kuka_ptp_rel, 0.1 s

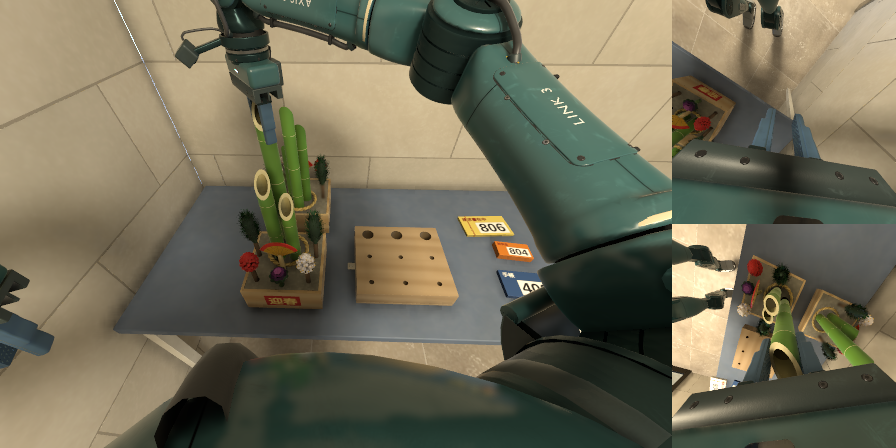R joints 108 10 -96 54 -74 98 -58, 572 -76 420, 1 -1 -100, 98 21 1, 33. L joints 102 71 -87 133 -77 98 -118, 320 259 345, 0 -1 -100, 1 100 -1, 24. Torso joints 488. Base. Head -22 46. Camera 104 -30 637, 64 -26 -72, -38 -93 0

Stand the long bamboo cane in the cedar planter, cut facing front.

R: PTP_REL {A1 -0.39, A2 0.14, A3 -0.12, A4 0.40, A5 -0.18, A6 -0.45, A7 0.19}
R: GRIP(29.6)
